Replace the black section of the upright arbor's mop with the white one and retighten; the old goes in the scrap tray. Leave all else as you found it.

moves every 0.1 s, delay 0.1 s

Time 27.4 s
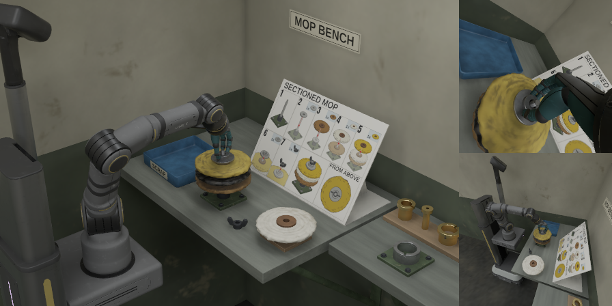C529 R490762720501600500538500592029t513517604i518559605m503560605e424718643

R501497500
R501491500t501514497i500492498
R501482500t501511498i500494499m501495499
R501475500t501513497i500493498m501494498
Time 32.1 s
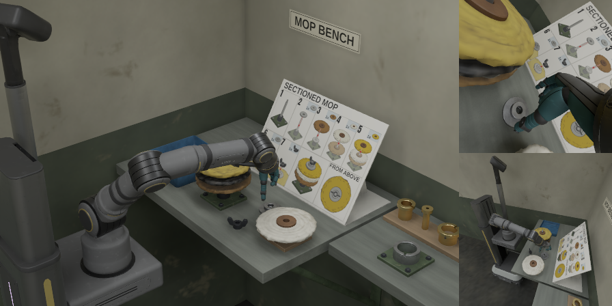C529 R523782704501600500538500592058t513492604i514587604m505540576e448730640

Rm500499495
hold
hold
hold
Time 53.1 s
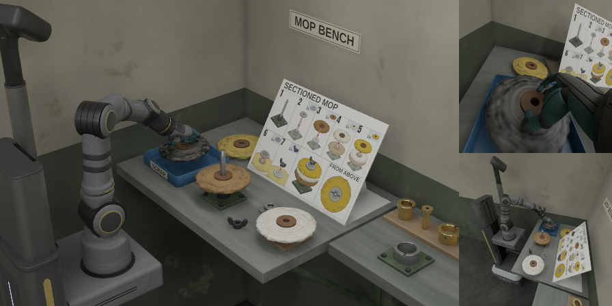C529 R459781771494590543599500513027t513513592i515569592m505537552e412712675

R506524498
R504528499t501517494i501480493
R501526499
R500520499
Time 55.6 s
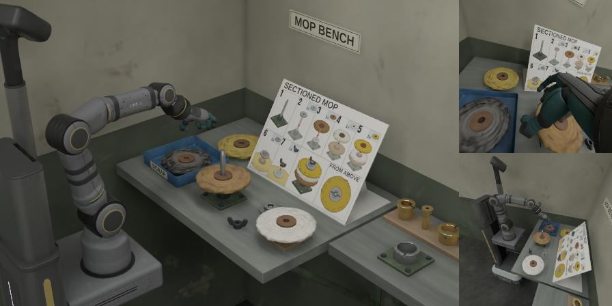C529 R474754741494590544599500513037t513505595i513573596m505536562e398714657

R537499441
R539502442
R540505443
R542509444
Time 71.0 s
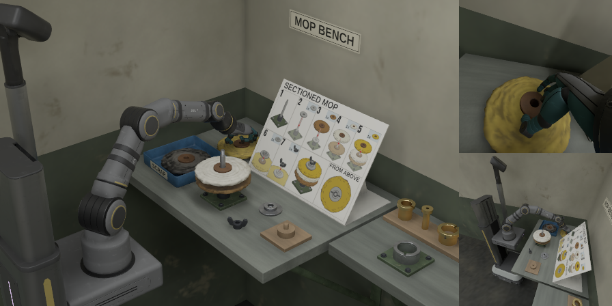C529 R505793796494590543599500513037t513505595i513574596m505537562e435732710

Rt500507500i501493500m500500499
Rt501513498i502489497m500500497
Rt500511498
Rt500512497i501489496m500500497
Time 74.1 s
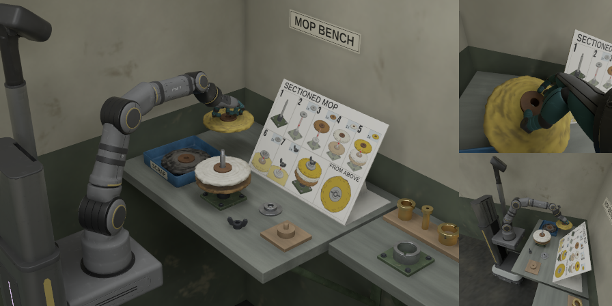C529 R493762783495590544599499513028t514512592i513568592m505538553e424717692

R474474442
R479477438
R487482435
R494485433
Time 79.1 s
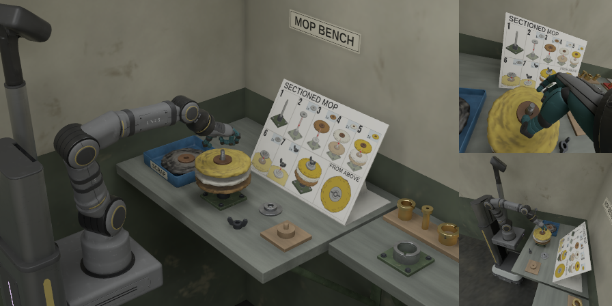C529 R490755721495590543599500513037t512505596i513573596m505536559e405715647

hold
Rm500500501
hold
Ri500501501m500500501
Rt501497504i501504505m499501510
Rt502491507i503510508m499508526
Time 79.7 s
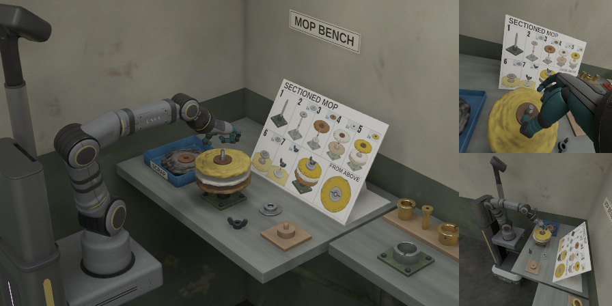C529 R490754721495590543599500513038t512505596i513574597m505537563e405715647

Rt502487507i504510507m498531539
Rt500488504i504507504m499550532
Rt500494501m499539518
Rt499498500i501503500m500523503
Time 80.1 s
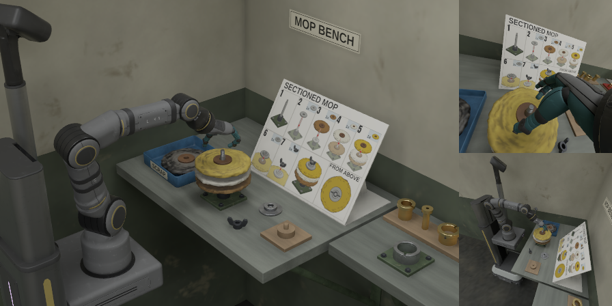C529 R490754721495590543599500513075t514491603i517586605m503572605e405715647

Rt499499500m500512500
hold
Rm500505500
hold
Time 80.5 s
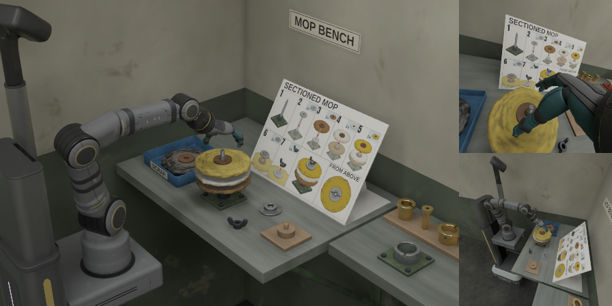C529 R490754721495590543599500513080t513490603i517589604m503590606e405715647

R502499498499496499500t500505501i500495501m500495499
R505498493497490497500t500511501i500489501m500489500
R509498487494484495500t500513501i500488501m500488500
R513497481493481495500t500512500i500489500m500488500
R516498478492480495500t500507501i500497501m500498500
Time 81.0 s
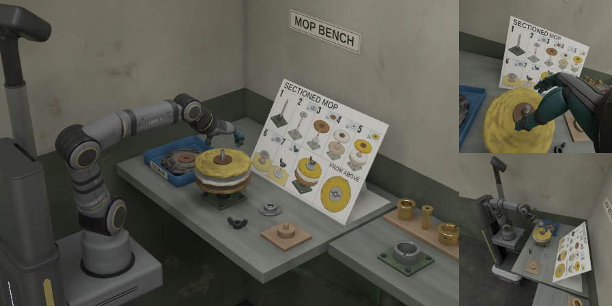C529 R491754719493591540598498522068t513499605i517579606m503580605e407716645

R518499477493480495500t500501500i501500500m500499500
R521501478493480494500t500504500i500499500m500499500
R523503480493480494500t501516498i500491499m500494499
R525506482492479494500t500499500i500501500m500498500e528504495
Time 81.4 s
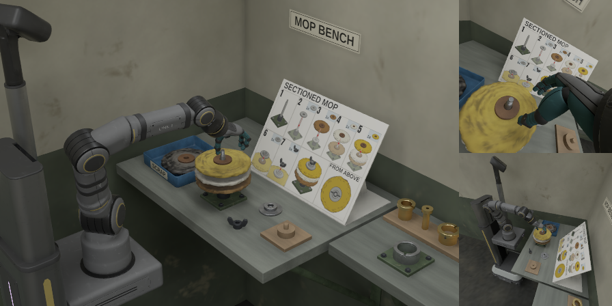C529 R497753711491595530589495545058t513505605i518575606m503576605e413717642

R527508485492479494500t500499500i500501500m500498500e531505496
R528512489492480494500t499492500i500502499
R529516492492480494500i500499499
R530521495492480494500t500498500
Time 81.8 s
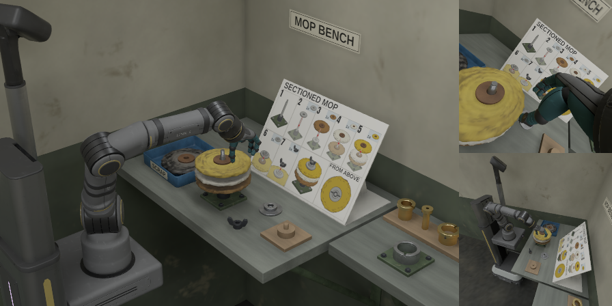C529 R506756705491598519575494565052t513508605i518573606m503573605e423718641

R531526497492480494500
R531535500493480494500
R529545503493480494500
R524552504493482494500
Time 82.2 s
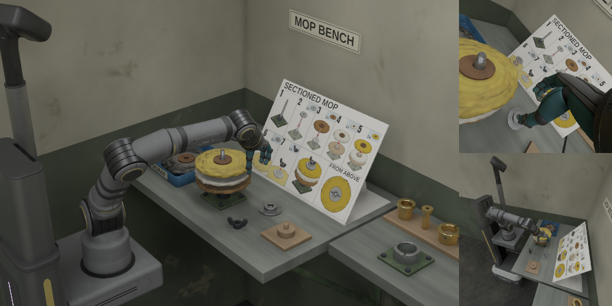C529 R516764703495599509557496582054t513506605i518572605m503573605e436723640

R517555504494486495500
R511548502496490496500
R505537501497493498500
R502523500
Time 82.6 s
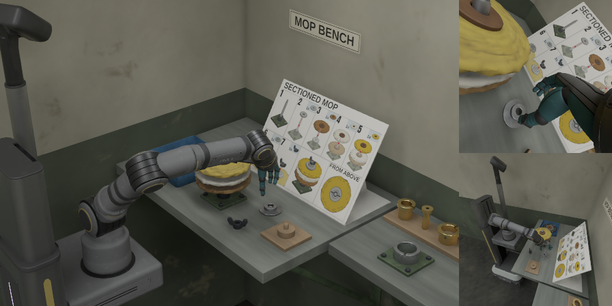C529 R523782704499600501541499591054t513506605i518572605m503573605e448730639

hold
hold
hold
hold
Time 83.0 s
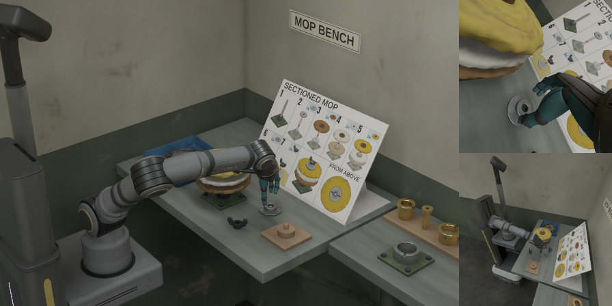C529 R523788704500600500538500592054t513506605i518572605m503573605e450732638

R501508500t500504500i500494500m500495500
R502515500
R502520500t500504500i500494500m500495500
R502519500t500504500i500495500m500495500
R501513500t500504500i500495500m500495500
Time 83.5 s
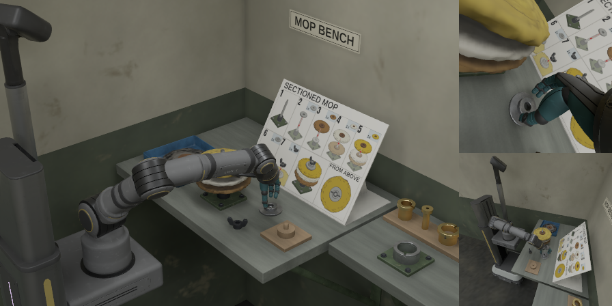C529 R524792704500600500538500592045t513509605i517567605m504568605e451734638

Rt500504500i500495500m500495500
R500502500t500504500i500496500m500495500
Rt500504500i500496500m500495500
Rt500505500i500496500m500495500
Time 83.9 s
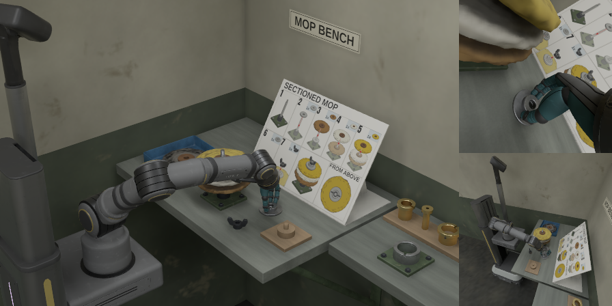C529 R524795704500600500538500592035t513514605i517561605m504562605e451735638

Rt500505500i500496500m500495500
Rt500502500i501500500m500499500
Rt500507498i500497499m500498499
Rt501514497i500493498m500496498
Rt501517496i499490498m500494498
hold
Rt501516496i499490498m500493498
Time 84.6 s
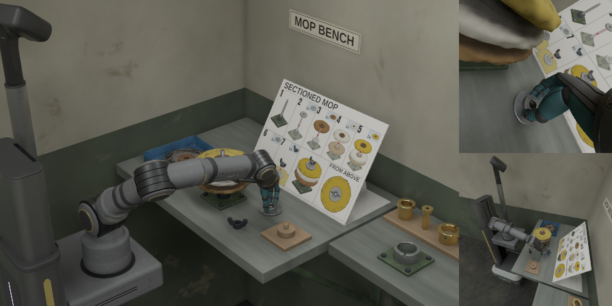C529 R524795704500600500538500592029t513517604i518558605m503560605e451735637

R501494500t501514497i500492498
R500484500t500511498i500494499m500494499
R500467500
R500450500t500512497
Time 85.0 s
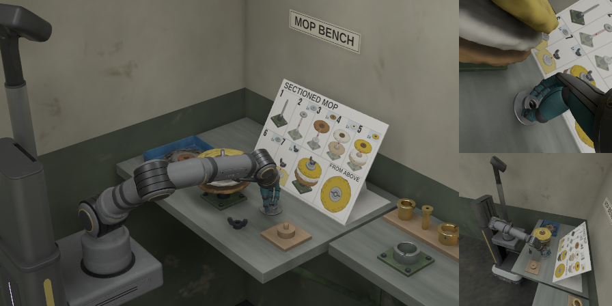C529 R524793704500600500538500592028t513517604i518558605m503559605e451734638

R500438501t500513497i499493498m501494498
R500433501t500515497i499492498m501493498
R498437502t501516496i499491497m501492497
R496447502
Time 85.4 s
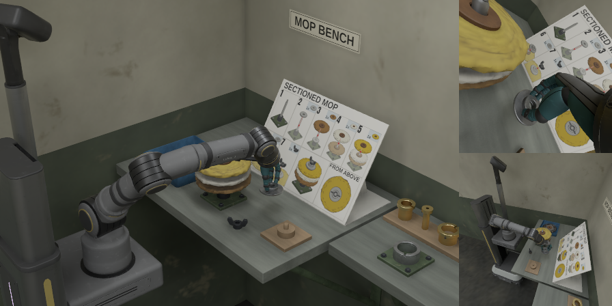C529 R524775704500600500538500592028t513518604i518558605m503560606e448730640

R488457506
R474465513
R459470521
R448474526
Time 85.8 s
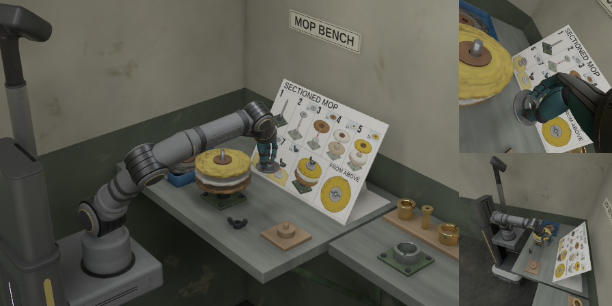C529 R520759706500600500538500592028t513518604i518557605m503559605e445726644

R443480529500500500500
R441485530
R447493527
R458501521
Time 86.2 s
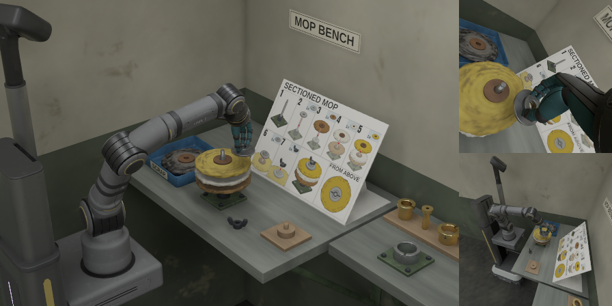C529 R502751715501600500538500592028t513518604i518557605m503559605e432719645

R472506514
hold
hold
hold
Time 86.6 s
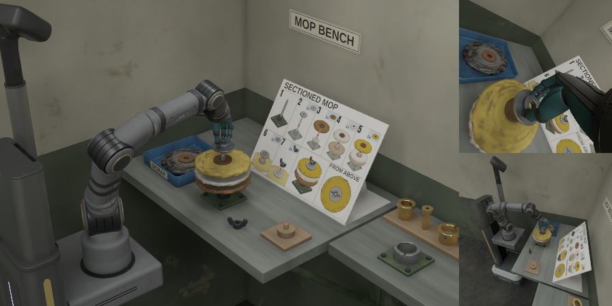C529 R490752721501600500538500592028t513518604i518557605m503559605e426718643

hold
R500502500
R499505500
R499509500t499516496
R500512499
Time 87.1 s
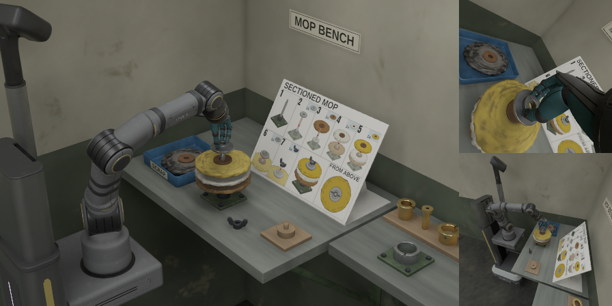C529 R490753721500600500538500592028t513518604i518557605m503559605e425718643

R501514500
R501515500
R500514500
R500512500
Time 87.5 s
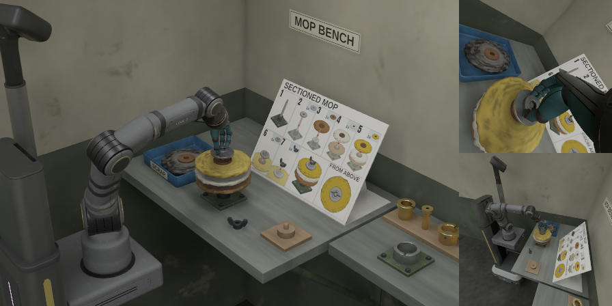C529 R490758721500600500538500592028t512518604i518557605m503559605e425718642

R500508500
R501505500
hold
hold
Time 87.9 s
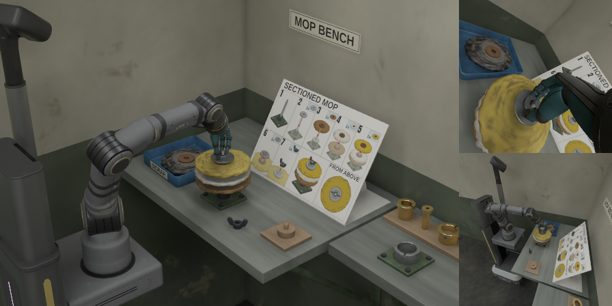C529 R490761721500600500538500592028t512518604i518557605m503559606e425718642

Rt502516496
hold
hold
Rt500508499i500496499m500496499
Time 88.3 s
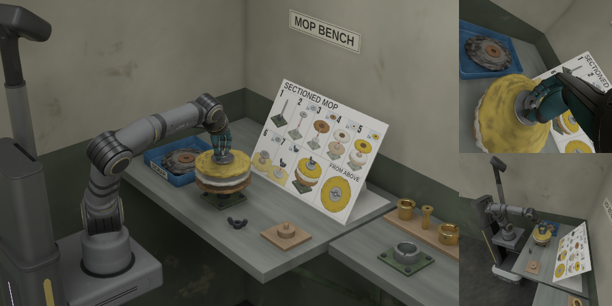C529 R490761721500600500538500592028t513517604i518557605m503559605e425718642

R500498500t499500500i500499500m500500501
R500495500t499499500i500501500m500501500
R500491500t499499500i500502500m500502500
R501481499t500498500i500502500m500502499
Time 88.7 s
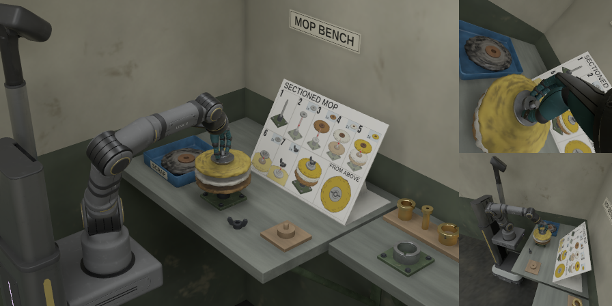C529 R490761721500600500538500592031t512516605i518558605m503561606e425718642

R502473497t500497500i500503500m500503500
R505469486t500493500i500509501m500509500
R509471473i500509500
R514482457t501496500i500507500e501509481
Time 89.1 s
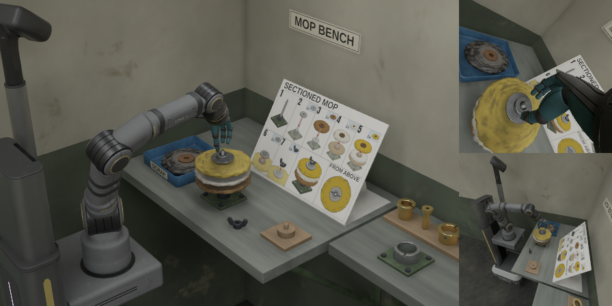C529 R490752718501600500538500592041t512512605i518564605m503566606e425718643

R517496447m500502500
R518513443
R518525445i500501500
R516537451
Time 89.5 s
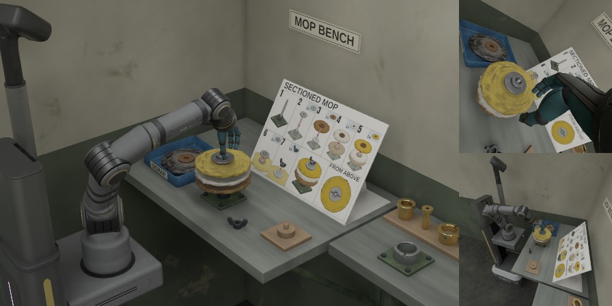C529 R496751701501600500538499592048t513509605i518569605m503570606e425721635

R514545457
R511553465
R509557472
R506558481
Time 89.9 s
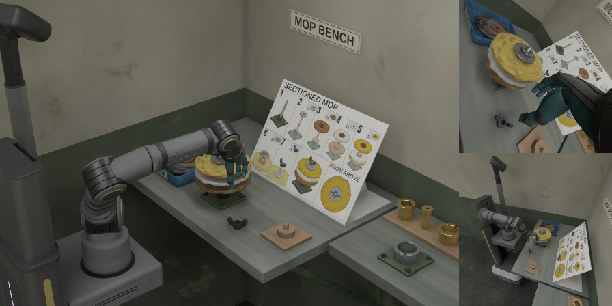C529 R500767687500600500538500592048t513509604i518569605m503570606e424727627

R504555488e504514486
R502544494
R502531497
R501517499
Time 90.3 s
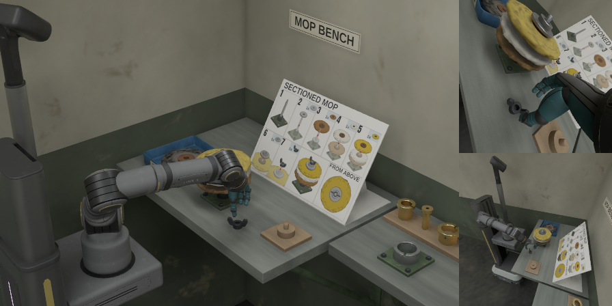C529 R502784682500600500538500592048t513509605i518569605m503570606e425732622

hold
hold
hold
hold
R497509502t500505500i500495500m500494500
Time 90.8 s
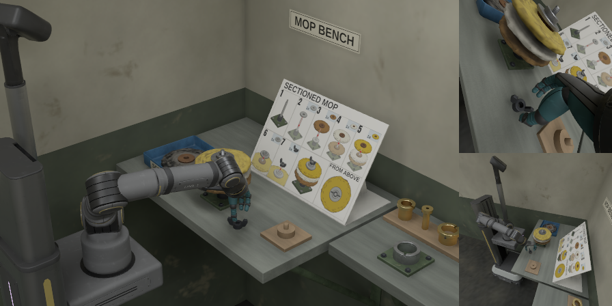C529 R502787682500600500538500592048t513509605i518569605m503570606e425732621

R495518504
R495524504t500505500i500495500
R497523502t500504500i500495500m500494499
R499516501t500504500i500495500m500494500
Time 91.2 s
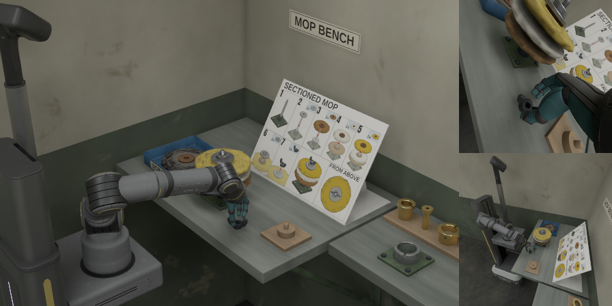C529 R500793683500600500538500592038t513513605i518564605m503564606e425733621

Rt500504500i500495500m500494500
Rt500504500i500495500m500495500
Rt500504500i500495500m500494500
Rt500504500i500495500m500494500
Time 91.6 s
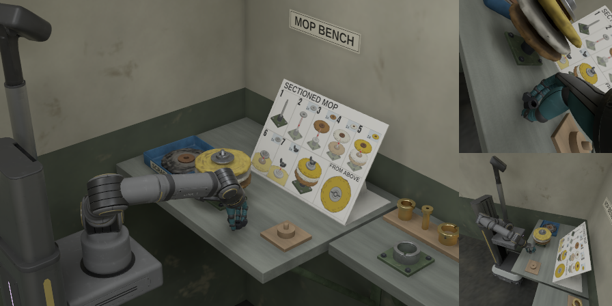C529 R500796683500600500538500592027t513518605i518558605m503557605e426734621

Rt500505500i500495500m500495500
Rt499505500i500495500m500494500
Rt499500500i500495500m500499500
Ri500495500
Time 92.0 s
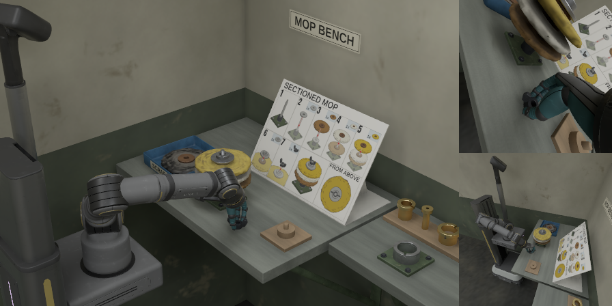C529 R500796683500600500538500592019t513521605i518553605m503553606e426734621

Rt500506498i500498499m501496498
Rt501513497i500496498m501495498
Rt501516496i499495498m501494498
R500494500t501514497m500494498
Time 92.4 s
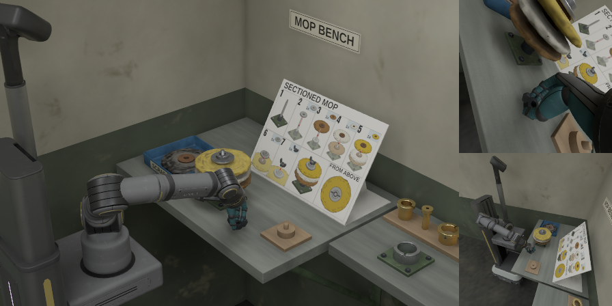C529 R500796683500600500538500592018t513521604i518551605m504552606e426734621

R500484501
R501467501t501512497i500494498
R501451501
R500438502i500493497
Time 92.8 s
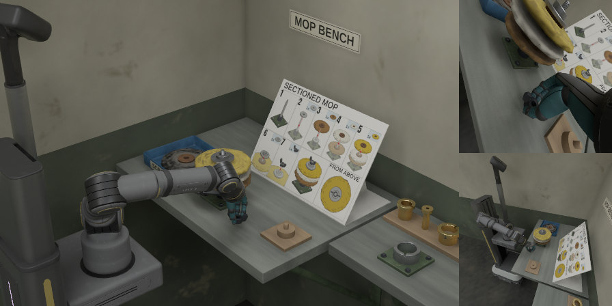C529 R500789683501600500538500592017t514522604i518552605m503553606e425733621

R498433506t500514496i499492497m501493497
R496434516t500516495i499491497m501492497
R493439528t500517495
R489449542
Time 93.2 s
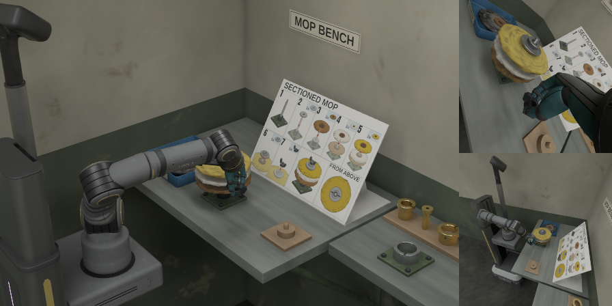C529 R499767686501600500538500592017t513523604i518551605m504553606e422728625

R486460553e506484525
R484473561
R484483564
R485492561
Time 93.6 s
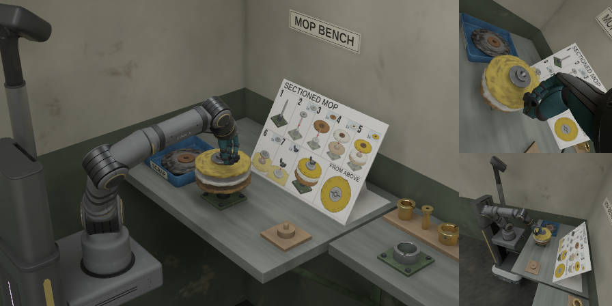C529 R495754703500600499538500592016t513523604i518551605m504553606e424722633

R487498551
R491501535
R495501519
hold
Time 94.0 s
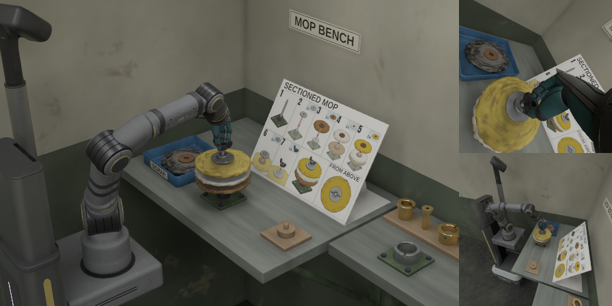C529 R490753719500600499538500592016t513523604i518551605m504553606e425718643

hold
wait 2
R501501500
R501503500
R501505500
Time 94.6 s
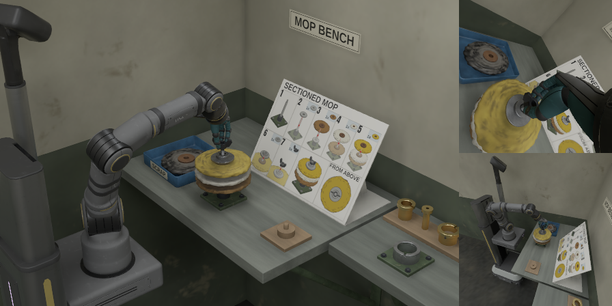C529 R490753721500600500538500592016t513523604i518551605m504553606e425718643

R501506500
R501506500
R501506500
R501505500
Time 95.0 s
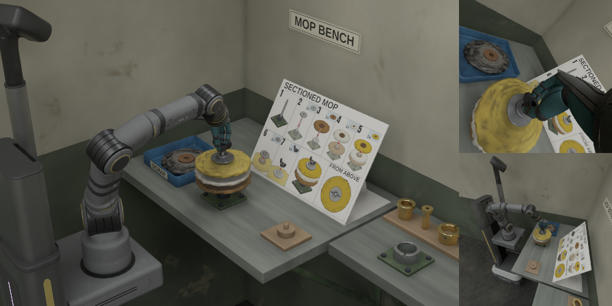C529 R490755721500600500538500592016t513523604i518551605m504553606e425718643

R501504500
hold
R500501500
hold
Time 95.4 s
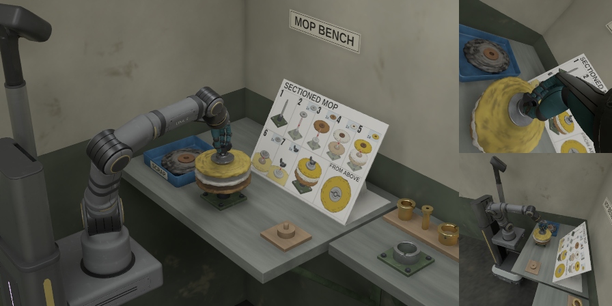C529 R490757721501600500538500592016t513523604i518551605m504553606e425718643

hold
R501500501t501512497i500493498m500493497
R502499503t500504499i500498499m500498499
R504496505t500499500i500501500m500501500
R504493509t500499500i500502500m500502500
R500494512t500500499i500503500m500503500
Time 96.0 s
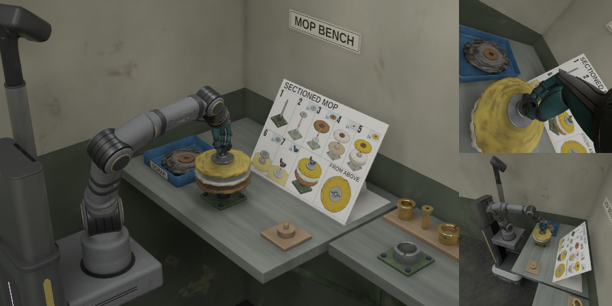C529 R491756721500600500538500592021t513519605i518551605m504553606e425717644

R493496516t500502499i500503500m500503500
R491498522t500501499i500507500m500507500
R494499528t500498499i500512500m500512499e503495516
R505500529t500491499i500517500m500516499
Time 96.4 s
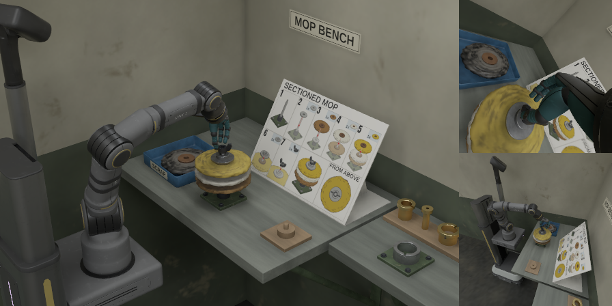C529 R489755727500600500538500592032t512513605i518557605m503558606e425716647

R516500525t501486499i500517500m500515499
R525500514t501488499m500510500
R529500503
R527500489
